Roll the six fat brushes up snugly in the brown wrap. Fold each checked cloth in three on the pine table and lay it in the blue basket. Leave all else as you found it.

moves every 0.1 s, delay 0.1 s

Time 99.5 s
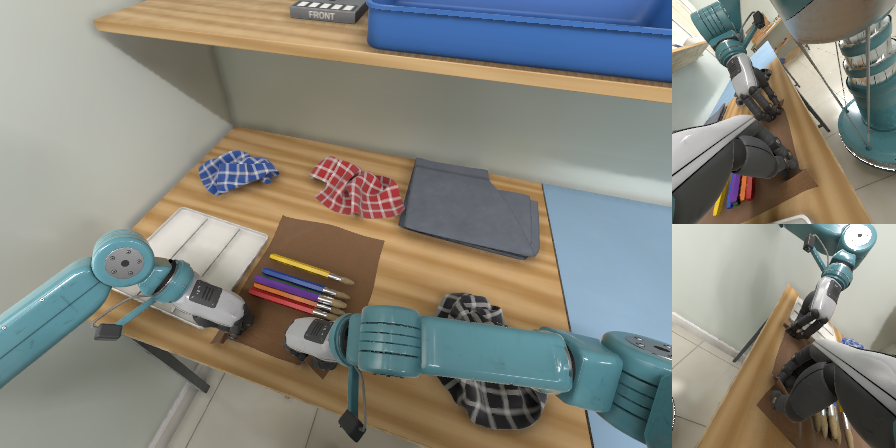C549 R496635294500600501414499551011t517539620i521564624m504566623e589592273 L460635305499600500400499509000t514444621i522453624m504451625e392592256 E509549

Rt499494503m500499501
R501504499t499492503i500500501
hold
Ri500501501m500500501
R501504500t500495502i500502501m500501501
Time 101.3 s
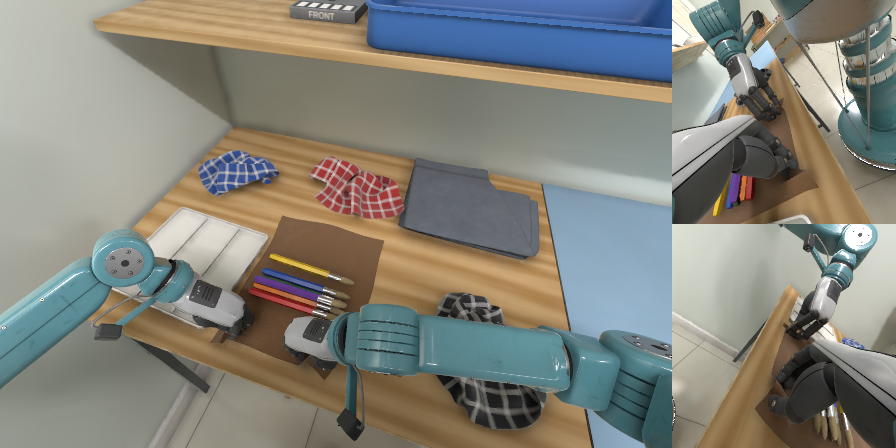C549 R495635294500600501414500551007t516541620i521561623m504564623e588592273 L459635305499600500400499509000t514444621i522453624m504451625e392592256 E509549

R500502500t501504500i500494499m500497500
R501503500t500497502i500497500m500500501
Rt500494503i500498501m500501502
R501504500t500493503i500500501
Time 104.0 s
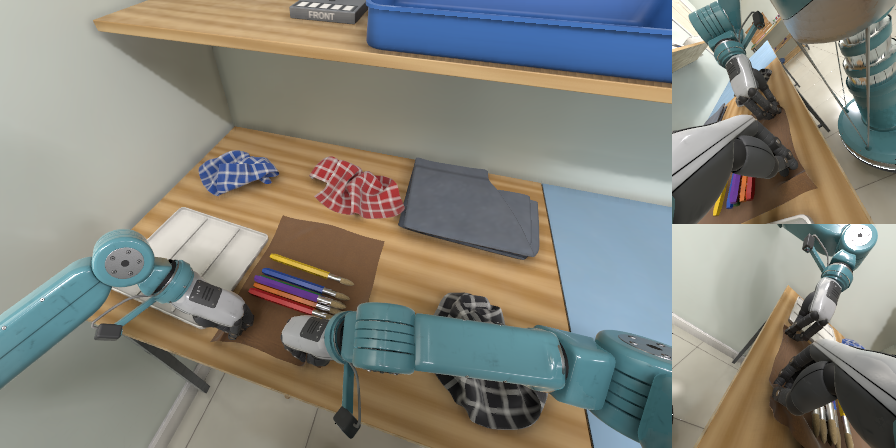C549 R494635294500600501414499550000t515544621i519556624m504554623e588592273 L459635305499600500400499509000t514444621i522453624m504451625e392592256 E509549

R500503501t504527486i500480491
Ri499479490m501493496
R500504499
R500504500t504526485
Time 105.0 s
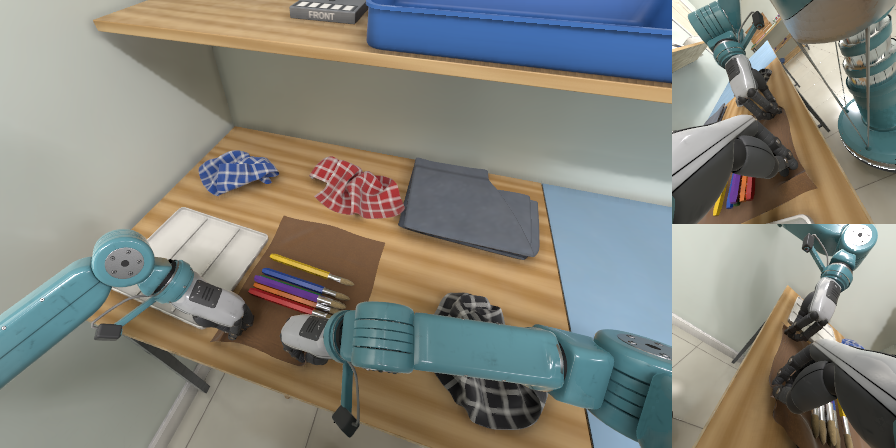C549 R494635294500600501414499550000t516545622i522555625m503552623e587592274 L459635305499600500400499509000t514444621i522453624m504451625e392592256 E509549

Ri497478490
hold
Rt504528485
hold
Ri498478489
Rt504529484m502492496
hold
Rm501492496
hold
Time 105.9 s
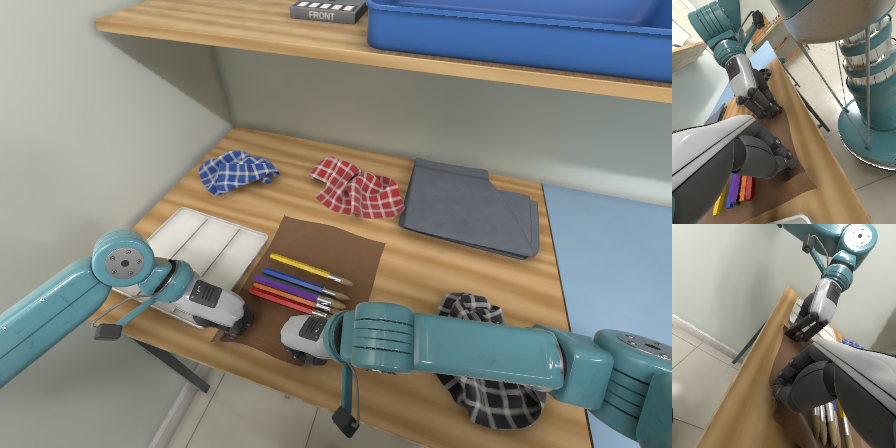C549 R494635294499600501414499550000t515545622i521555625m504552623e587592274 L459635305499600500400499509000t514444621i522453624m504451625e392592256 E509549

hold
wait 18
Lt505477486i496520489m501511494
Lt503492494i498509495m500501497
L500500501t502518503i499488501m499485501
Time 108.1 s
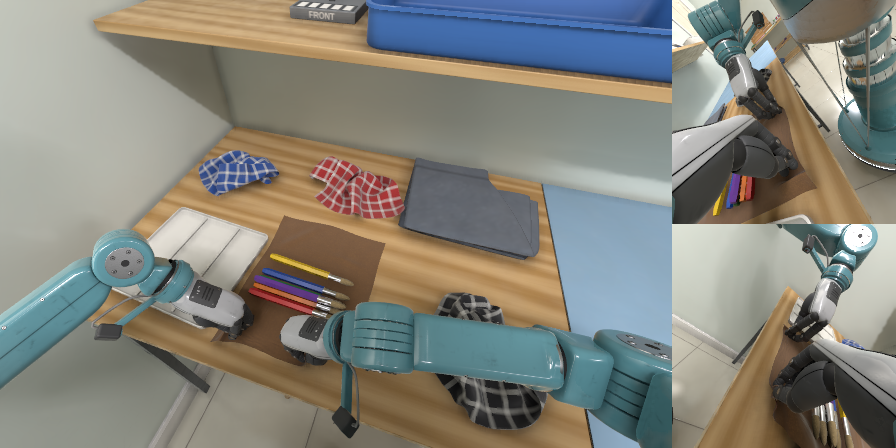C549 R494635294499600501414499550000t515545622i521555625m504552623e587592274 L459635305499600500400499509000t513444620i522453624m503451625e392592256 E509549

Lt502532504i501473502m500479501
Lt502532506i499474502m500481502
Lt503530507m500488501
Lt501516501i499487500m502490500
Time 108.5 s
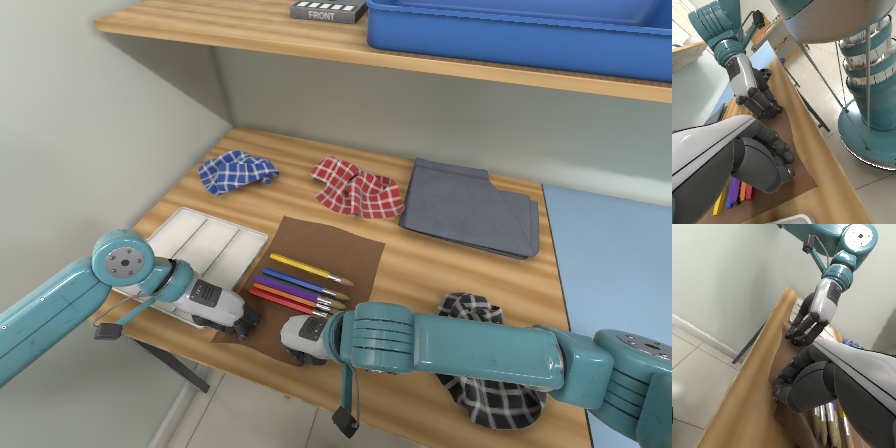C549 R494635294499600501414499550000t515545622i521555625m504552623e587592274 L459635305499600500400499509024t515470624i522432625m503432626e392592256 E509549

Ri499477489 Li499492500
Li499493500m501495500
Lm500499500
hold
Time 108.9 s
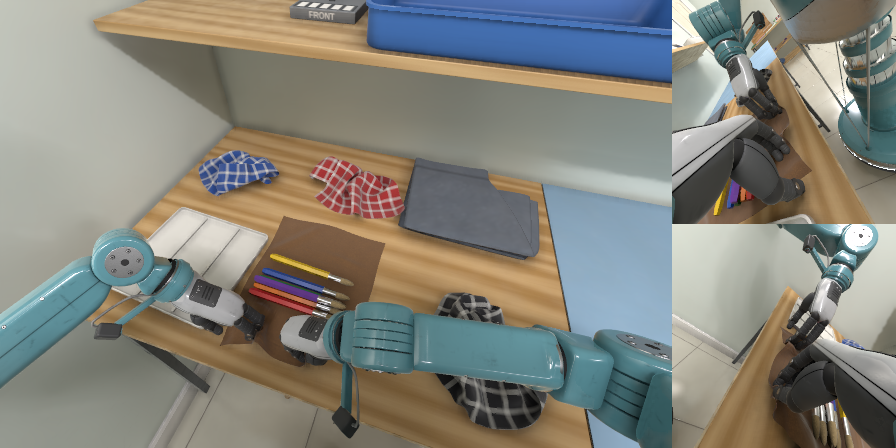C549 R494635294499600501414499550000t515545622i521555625m504552623e587592274 L459635305499600500400499509043t515481624i520422625m504424625e392592256 E509549

L500500500i500499500
L500499500i501500500
L500498501i501501500
L500497501i501503500
L500497501i500503500
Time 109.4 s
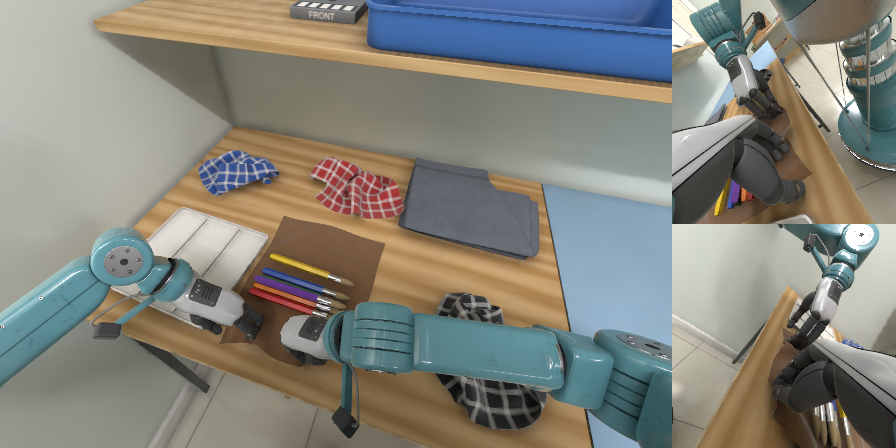C549 R494635294499600501414499550000t515545622i521555625m504552623e587592274 L459634305499600500400499509043t515481624i521423625m504425625e392592256 E509549

L500497501
L500497501500500499500
L500497501
L500497500
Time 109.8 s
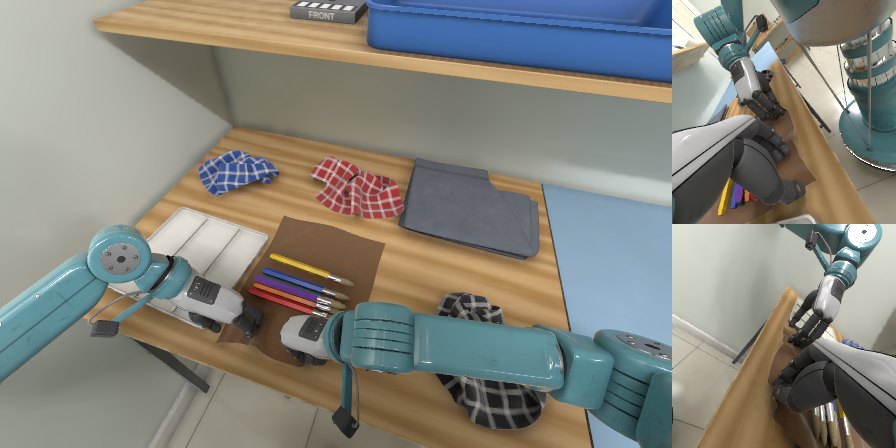C549 R494635294499600501414499550000t515545622i521555625m504552623e587592274 L460632305500600500400500509042t515481624i521424625m504425625e391592256 E509549

hold
L499498501
hold
hold
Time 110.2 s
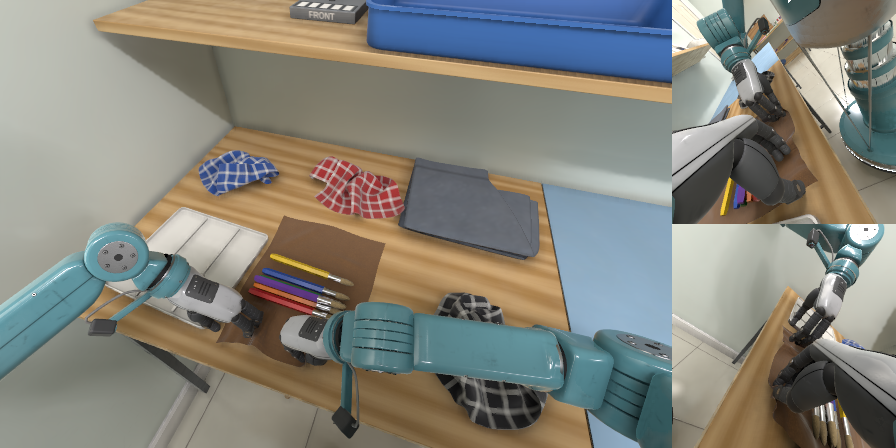C549 R494635294499600501414499550000t515545622i521555625m504552623e587592274 L459631305500600500400500509042t515481624i521424625m504425625e391591257 E509549

L499500501
hold
hold
L500501501
L500503501
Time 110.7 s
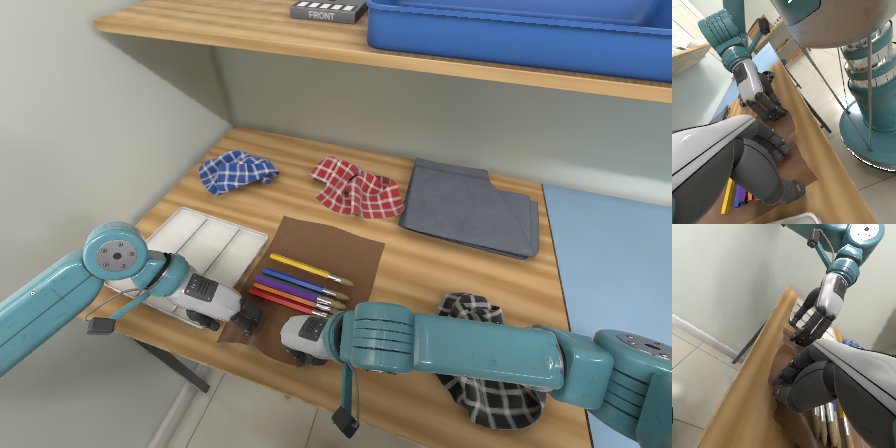C549 R494635294499600501414499550000t515545622i521555625m504552623e587592274 L459631305500600500400500509042t515481624i521424625m504425625e391591257 E509549

L500506501
L500507500
L501506500
hold
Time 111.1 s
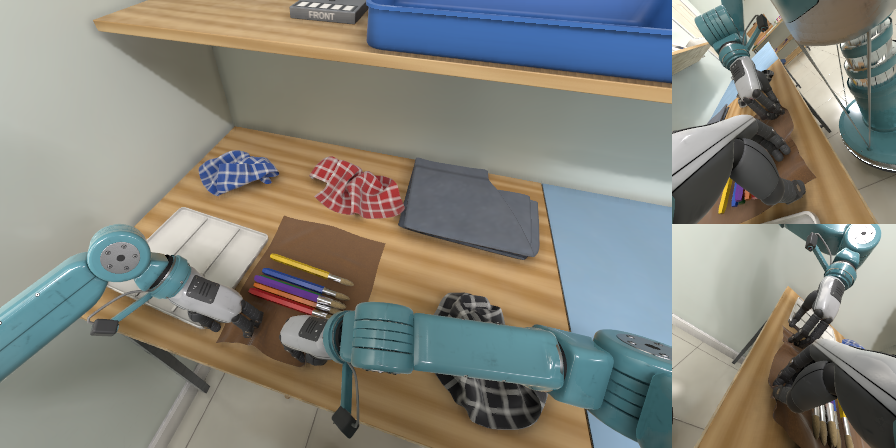C549 R494635294499600501414499550000t515545622i521555625m504552623e587592274 L459634306500600500400500509042t515481624i521424625m504425625e392592256 E509549

hold
hold
L500501500
L500503500
L500504501
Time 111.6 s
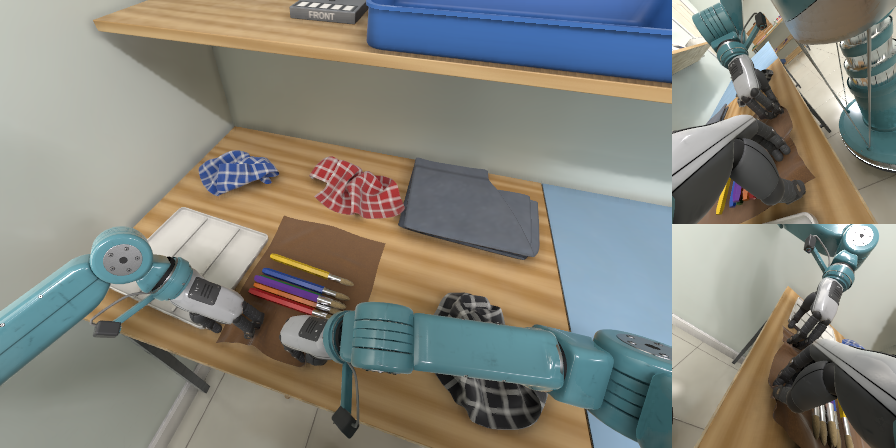C549 R494635294499600501414499550000t515545622i521555625m504552623e587592274 L459634306500600500400500509042t515481624i521424625m504425625e392592256 E509549

L500503501
L499503500
L499504500
L499504500499500501500
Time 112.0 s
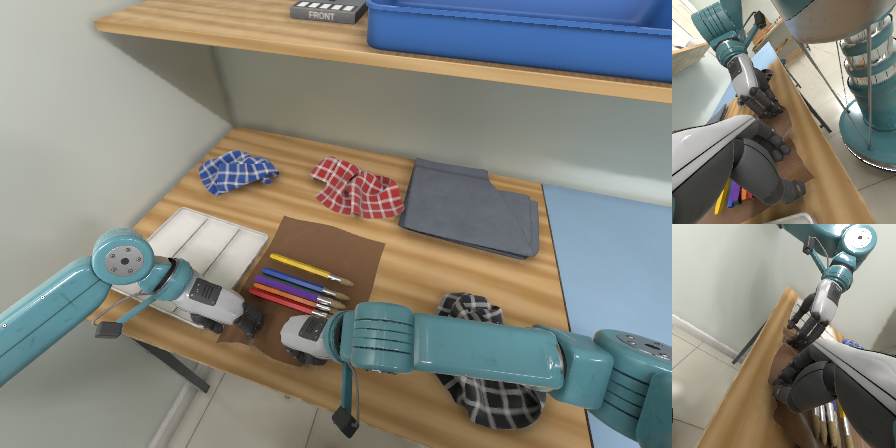C549 R494635294499600501414499550000t515545622i521555625m504552623e587592274 L459635306501600500400501509042t515481624i521425625m504425625e392592256 E509549

hold
hold
Lt500498500i500502500m500502500
L499503500t500494500i500504500
L500503500t501487498i500508499m500504499
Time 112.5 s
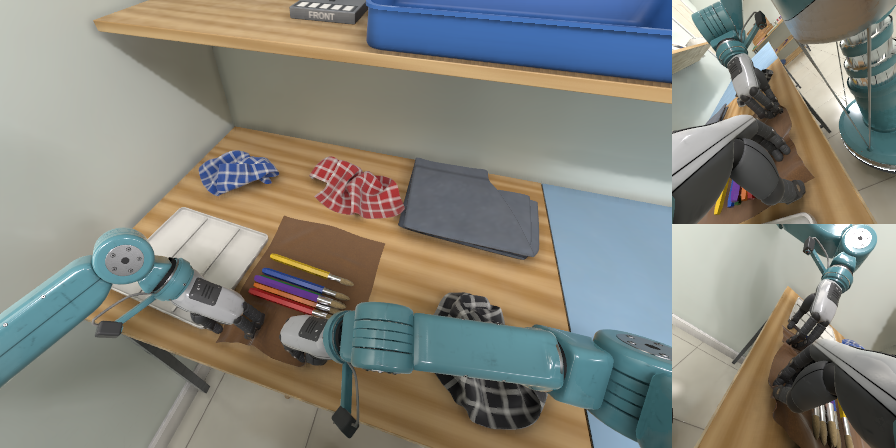C549 R494635294499600501414499550000t515545622i521555625m504552623e587592274 L459635306500600500400500509038t515479624i521426625m504427625e392592256 E509549

Lt501481496i500512498m500506499
Lt501483496i500512498m500507499
Lt500491498
L500503500t500500501i500502500m500503500
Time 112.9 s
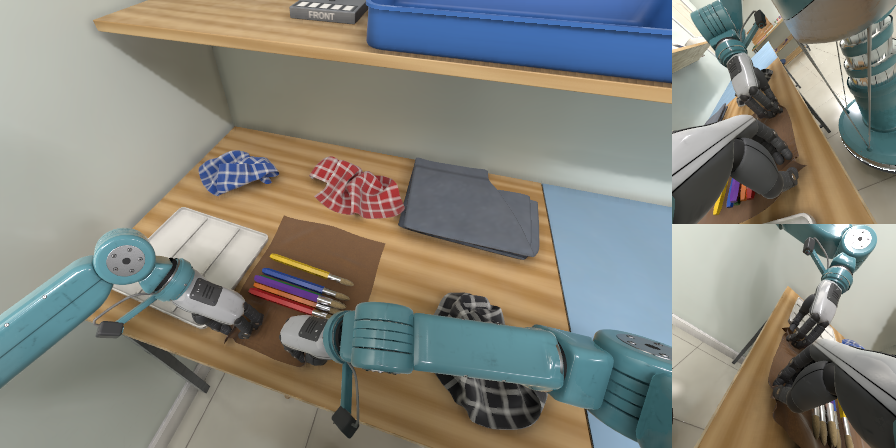C549 R494635294499600501414499550000t515545622i521555625m504552623e587592274 L459635306500600500400500509011t516462621i521438623m504433624e392592256 E509549

Lt499504502i500499501
Lt499505502i500498501m500501501
L499503500t500504501
Lt500504501
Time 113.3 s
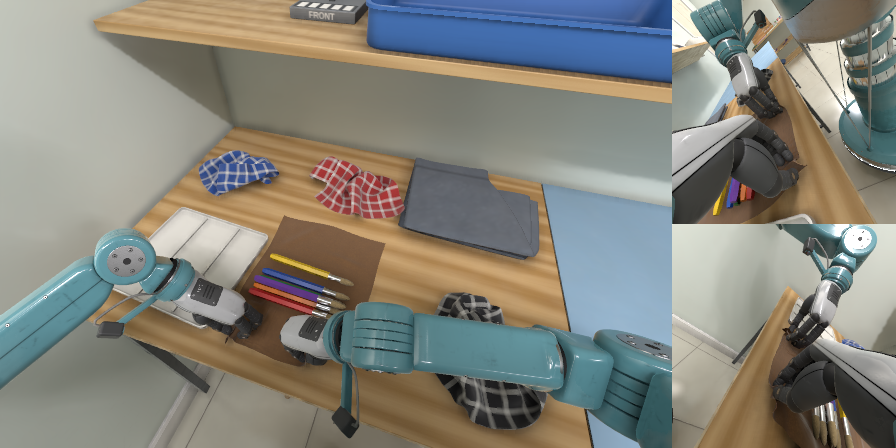C549 R494635294499600501414499550000t515545622i521555625m504552623e587592274 L460635306500600500400500509014t516465623i521439624m504435624e392593256 E509549

Lt500505501i500496501m500499501
Lt499507501i500494501m500497501
Lt499509502i500493502m500496501
Li500493501m500495501
L500504500t500508501i500493501
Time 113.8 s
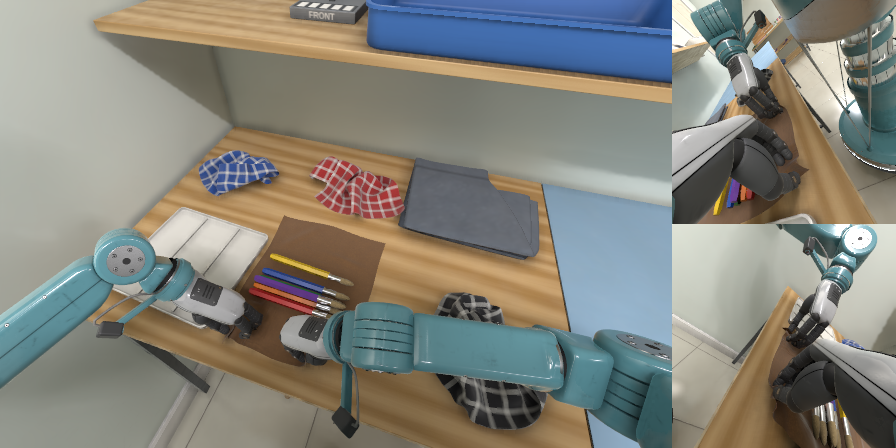C549 R494635294499600501414499550000t515545622i521555625m504552623e587592274 L460635306500600500400500509022t515471624i521435624m504432625e392592256 E509549

Lt500506501i500496501m500499501
hold
L499503500t500498500
Lt501491499i500503500m500501500
Lt501485497i500507499m500503499
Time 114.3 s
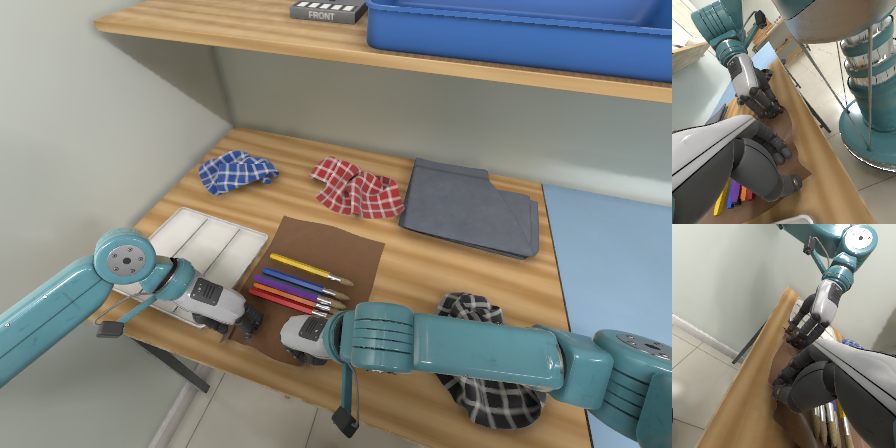C549 R494635294499600501414499550000t515545622i521555625m504552623e587592274 L460635306500600500400500509024t515471624i521433625m504432625e392593256 E509549

L500504500t501483495i500510497m500505498
Lt501487496i500509498m500506499
hold
L500502501i500504499m500503500
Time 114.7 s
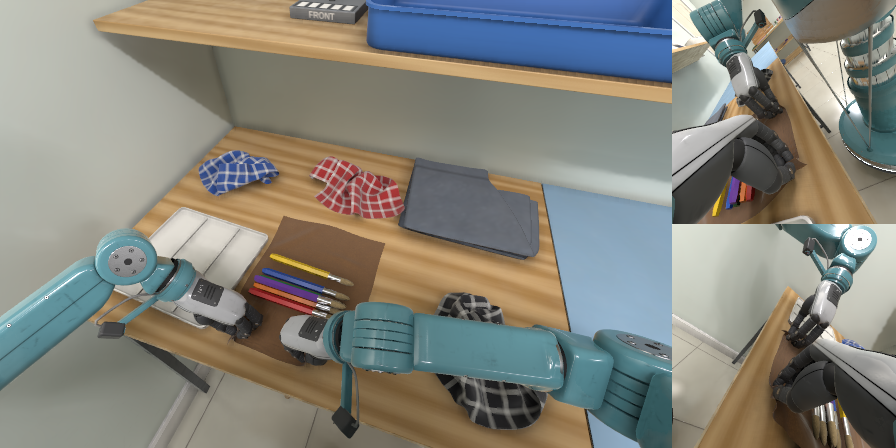C549 R494635294499600501414499550000t515545622i521555625m504552623e587592274 L460635306500600499400500509001t516456620i521442623m504439623e392593256 E509549

Lt500498500i500503499
L499503501t500501501i500501500
Lt499503502i500499501m500500501
L499503500t499505502i500498501m500499501
Lt499505502
L499504501i500497501m500499501
Lt500505501
Lt499507502i500497502m500500502
L499503500t500503501i500496501m500498501
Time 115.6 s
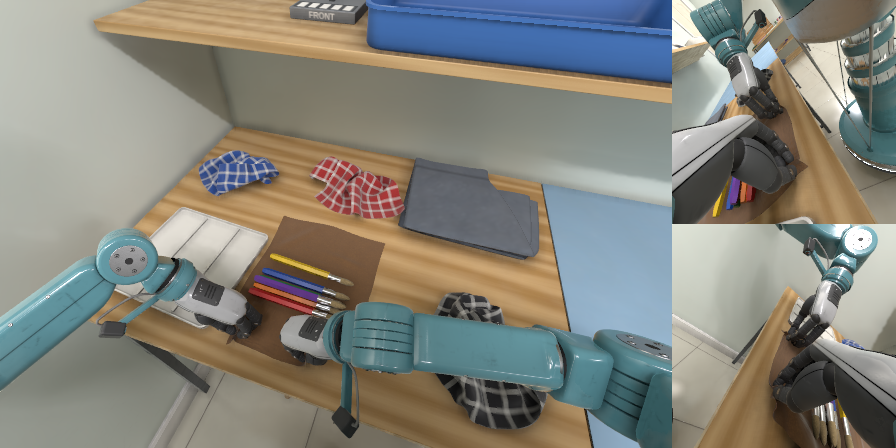C549 R494635294499600501414499550000t515545622i521555625m504552623e587592274 L460635306500600500400500509005t516461623i521442624m504440624e393593257 E509549

L500503500t500495499i500501500m499500500
Lt501487496i500505498m500502499
Lt501486495i500507498m500503499
Lt501490496m500503499
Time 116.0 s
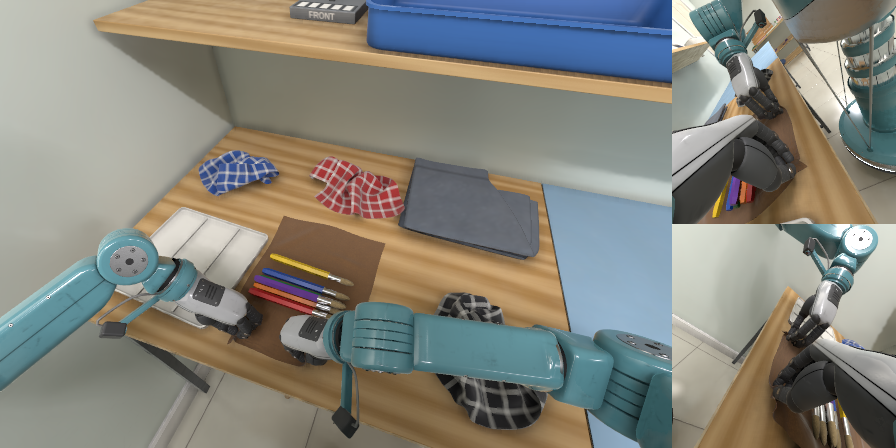C549 R494635294499600501414499550000t515545622i521555625m504552623e587592274 L461635306500600500400500509000t515456621i521443623m504442623e393593257 E509549

Li499506498
hold
L500504500
L500503501
L500503501
hold
hold
Lt502491496
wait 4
R501503502t504526486i499479490 L500502501t502487495i500509498m500503500
R502500502t504524488i499481491m501494497 L500499501t503486494i500509497m500503499
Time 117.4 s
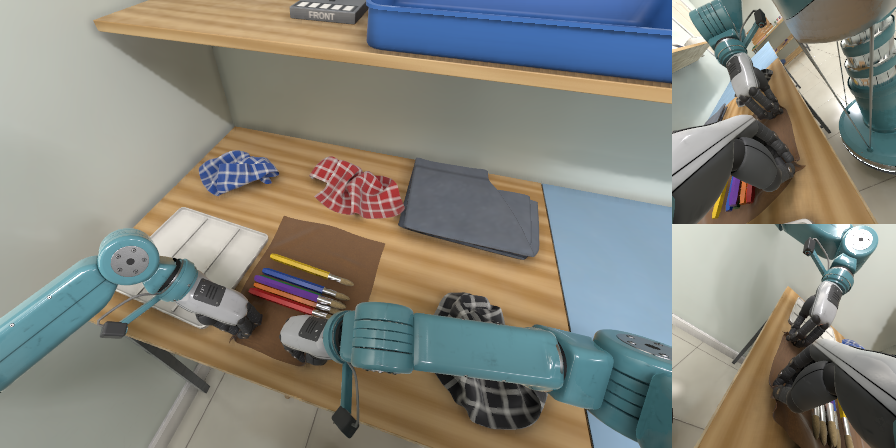C549 R494635294500600501414499550000t515545622i521555625m504552623e587592274 L461635306500600499400500509000t515456621i521443623m504443623e393593257 E509549

R502497503t503522490i499482492 L500495501i500510497
R502492503t503521490i499483492m501495497 L500492502t503485494m501503499
R502489503t502520491i498483493m500495498 L501489504i499511496
R503488505t502519491i497484493 L502488505
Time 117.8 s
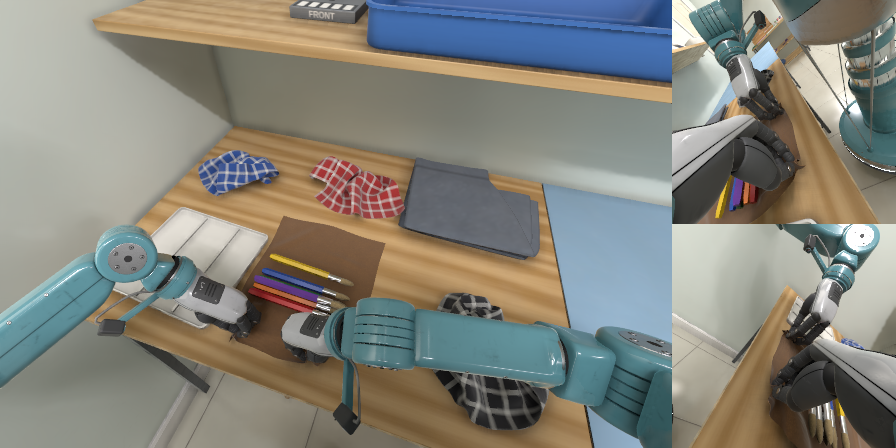C549 R494632295500600501414500551000t517545622i524555625m504553624e588591275 L461633306500600499400500509000t515455621i521442624m504444623e393592258 E509549

R503488506 L502488506t503485494m500503499
R503488506 L503488506
R504489506 L503488506i499513495
R504489507t502518492 L503489506t503485493m500504498
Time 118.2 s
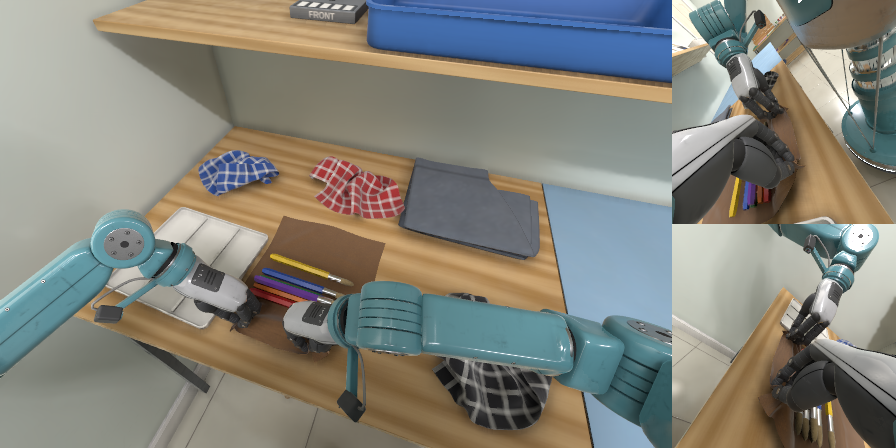C549 R496627298500600501414500551000t516545623i523555625m503552624e589588277 L462627308500600499400500509000t515454622i521441625m505444623e394592262 E509549

R503490507 L502490507
R503491506 L502491506
R502494504 L502493505
R502496502 L501496503
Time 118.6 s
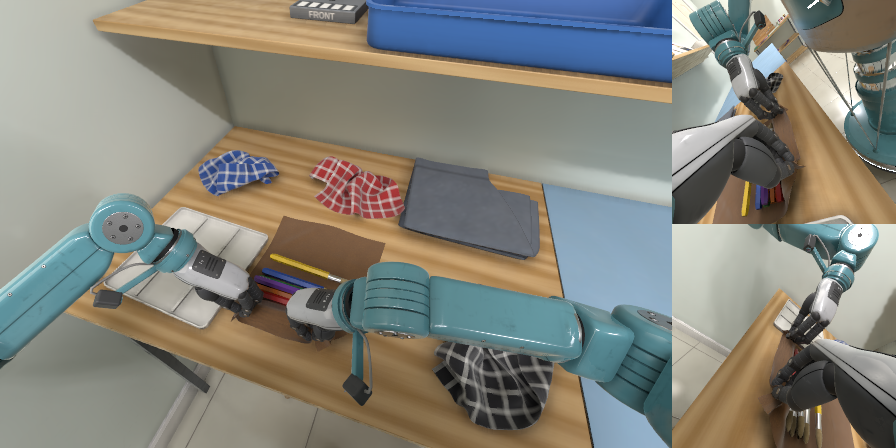C549 R497623300500600501414500551000t516545623i523555625m503553624e590586278 L463623311500600499400500509000t515454622i521441625m504444623e395591265 E509549

R501498501 L500499501
hold
L500500501
hold
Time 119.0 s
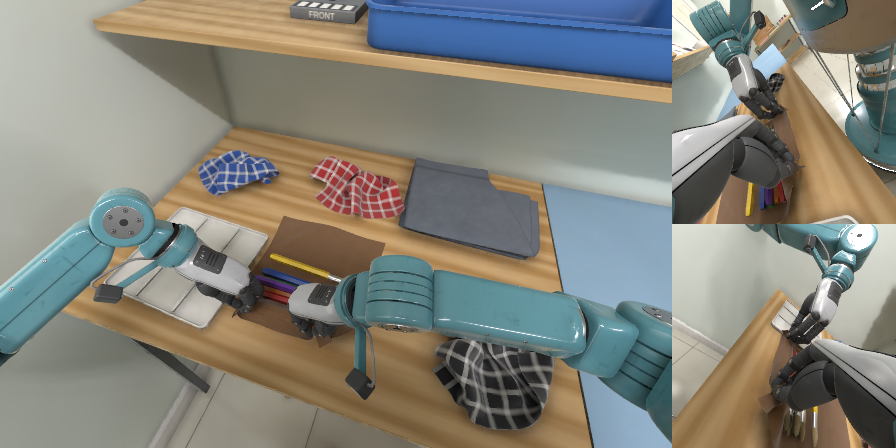C549 R497622301500600501414500551000t516545623i523555625m503553624e590585278 L463622312500600499400500509000t515454622i521441625m504444623e395591266 E509549

L500500500
hold
hold
hold
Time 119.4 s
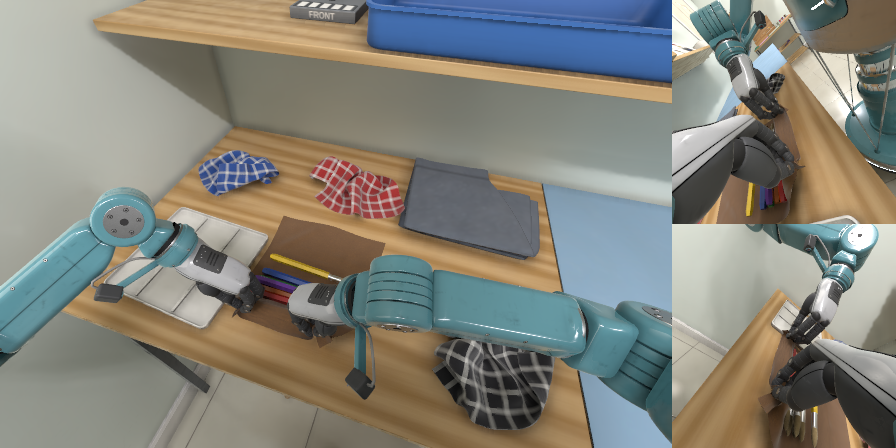C549 R497623301500600501414500551000t516545623i523555625m503553624e590585278 L463622312500600499400500509000t515454622i521441625m504444623e395591266 E509549

hold
hold
hold
hold
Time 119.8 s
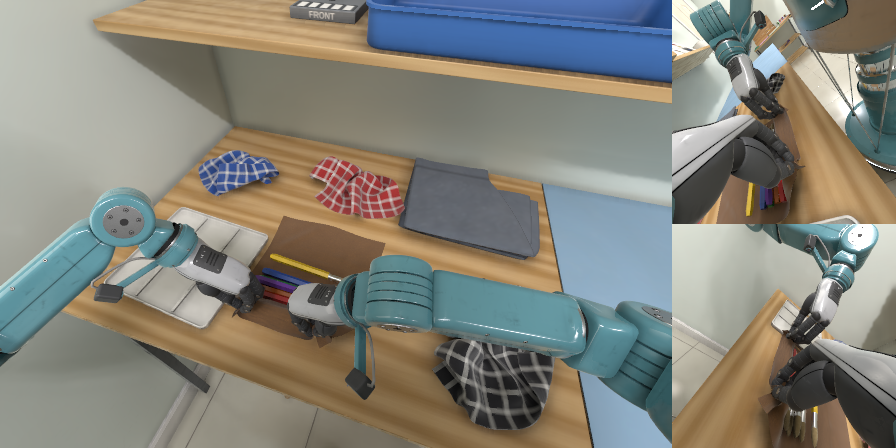C549 R497623301500600501414500551000t516545623i523555625m503553624e590585278 L463622312500600499400500509000t515454622i521441625m504444623e395591266 E509549

R500499502 L500499502
R501498503499500500500 L501499503
R502497506 L502498506
R503496508499501501500 L503496508499500500500
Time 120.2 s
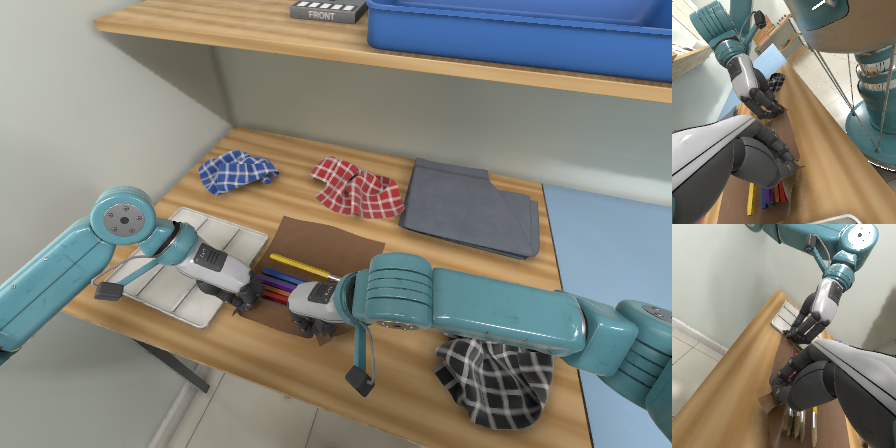C549 R498622302500600500414500551000t516545623i523555625m503553624e590585279 L464622313500600499400500509000t515454622i521441625m504444623e396591267 E509549

R503495510499501501500 L503495509
R504495510498500500500 L503495510499500501500
R504495511498500500500 L503495511499500501500
R504496511 L504496512499500500500
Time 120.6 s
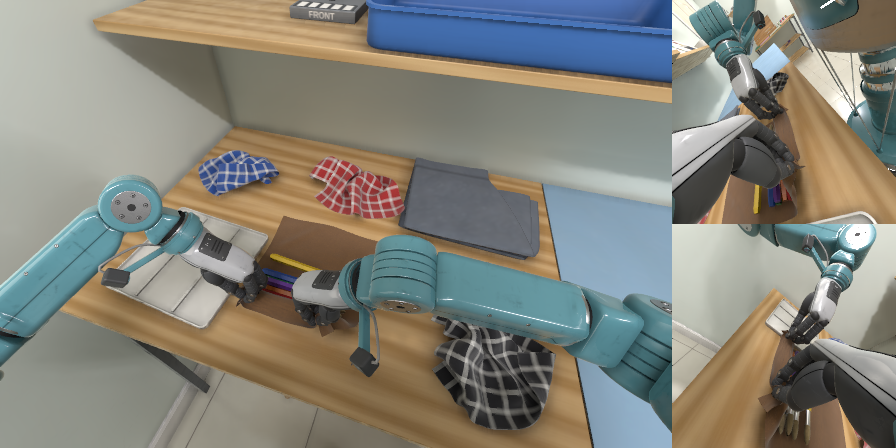C549 R499620306499600497414501551000t516545623i523555625m503553624e591583280 L465620317499600498400499510000t515454622i521441625m504444623e399591272 E509549

R504496511499500501500 L504496511498500500500
R504496511498500501500 L504496511
R504497512 L504497511499500501500
R504498512498500500500 L504498512499500501500
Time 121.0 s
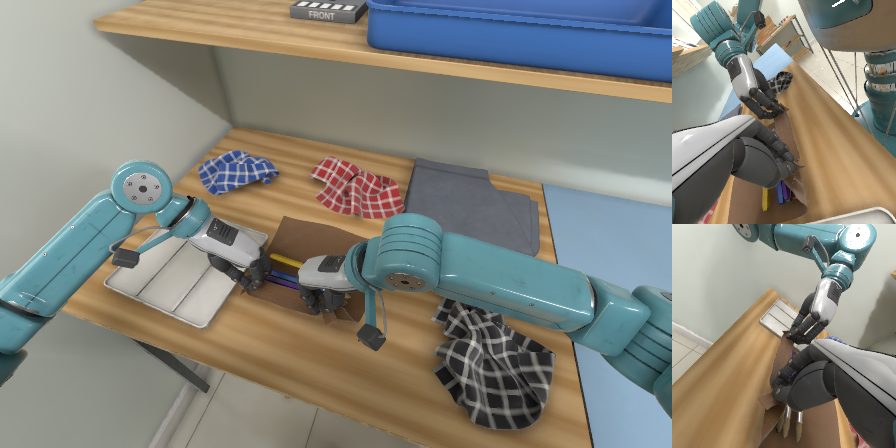C549 R501618311498600495414501551000t516545623i523555625m503553624e591581281 L467618322499600495400499510000t515454622i521441625m504444623e402591277 E509549

R504498511 L504498512
R504498511499500501500 L504498512498500500500
R504499512498500501500 L503499512498500501500
R505500512 L504500512
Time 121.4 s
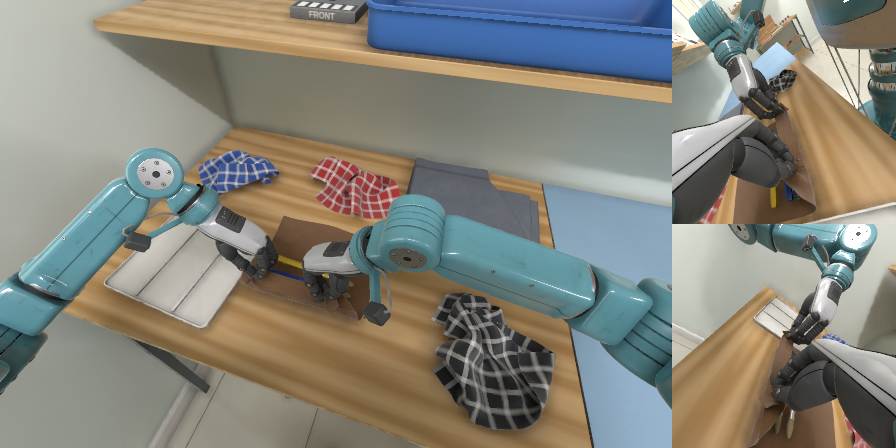C549 R502618315497600493414501551000t516545623i523555625m503553624e592579282 L468617326498600493400499510000t515454622i521441625m504444623e406590282 E509549

R504501512499500500500 L504501511499500501500
R504501512498501501500 L504501511498500501500
R504501512e500495503 L504501512
R504502512498500500500 L504502513498500500500
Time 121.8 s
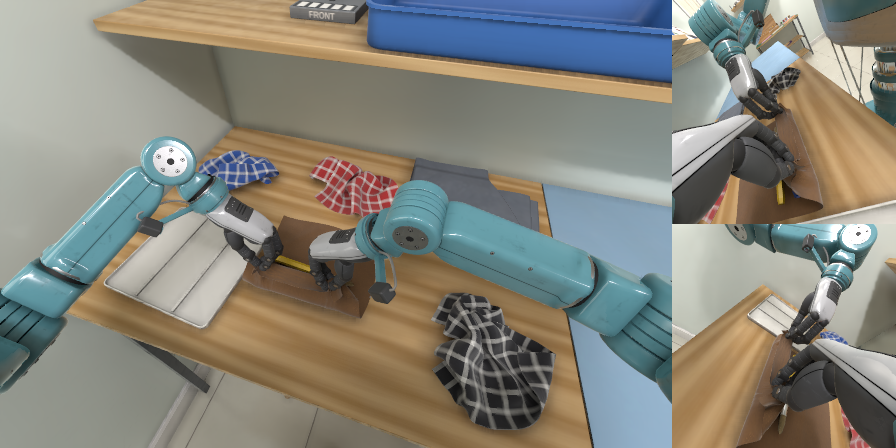C549 R504618321496599490414502551000t516545623i523555625m503553624e591578283 L470618332497600491401498510000t515454622i521441625m504444623e410590286 E509549

R504503511498500500500 L503502512498500500500
R504503511498500501500 L503503511498500501500
R504503510498500501500 L503503511
R503503509 L503503509499500501500
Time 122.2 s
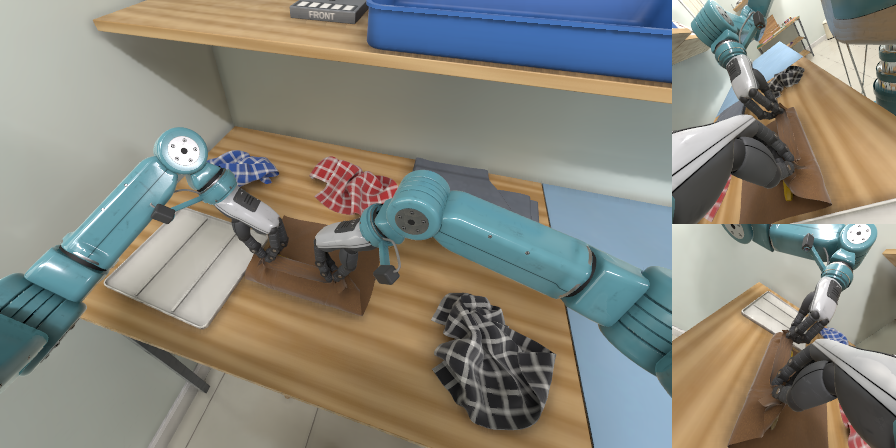C549 R506619325496599487414503551000t516545623i523555625m503553624e591577284 L471619336496599488401497510000t515454622i521441625m504444623e414588290 E509549

R502502507499500500500 L502502507
R501501505 L501501505499499500500
R501501502 L501501503
L500500501500500500500
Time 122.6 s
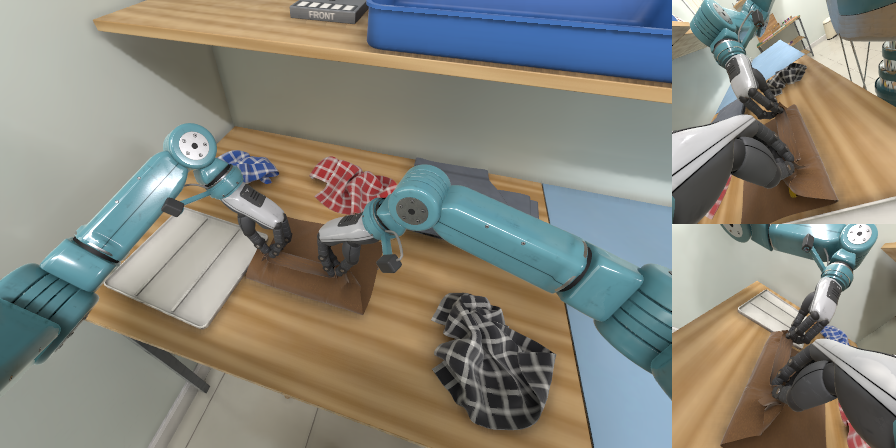C549 R506620328496599486414503551000t516545623i523555625m503553624e590577284 L472620339496599486400497509000t515454622i521441625m504444623e416588292 E509549

L500500500
hold
hold
R501501501 L500501501
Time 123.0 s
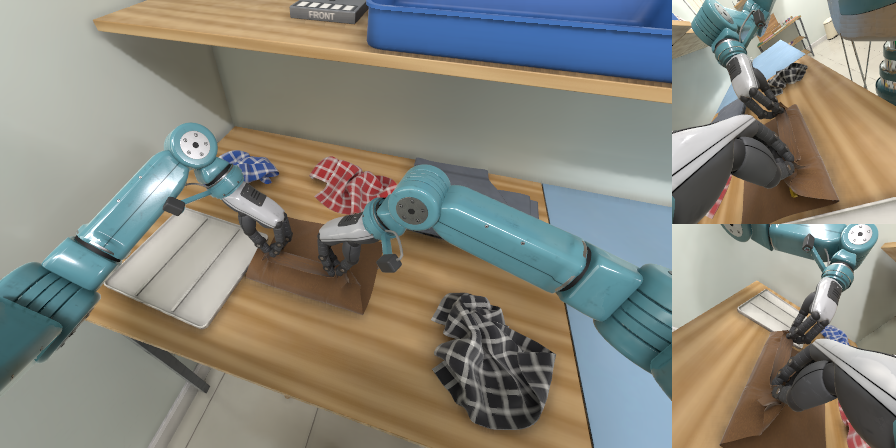C549 R506620328496599486414503551000t516545623i523555625m503553624e590577284 L472620339496599486401497510000t515454622i521441625m504444623e416588292 E509549

R501502503 L500502502
R501503504 L501503504
R502503505 L502504505
R503505506 L502505505
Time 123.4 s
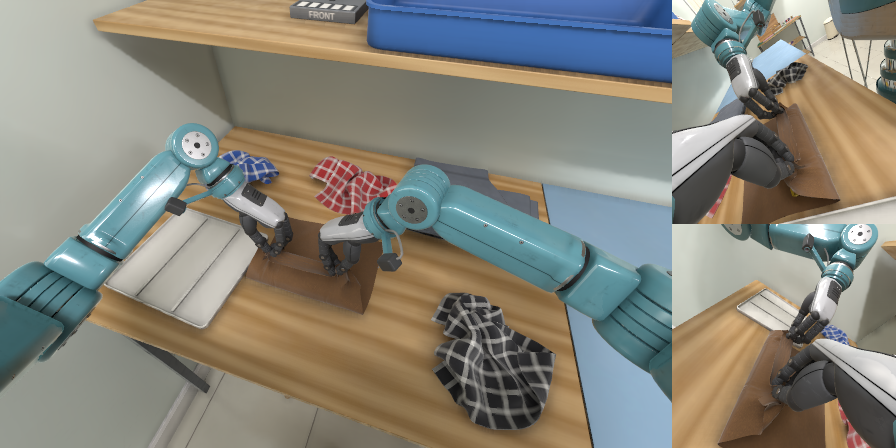C549 R507621329496599486414504551000t516545623i523555625m503553624e589577284 L473621340496599486401497510000t515454622i521441625m504444623e417588293 E509549

R502506506 L502506506
R502507506 L502506506
R502506506 L502506506
R502506505 L501506505499500500500
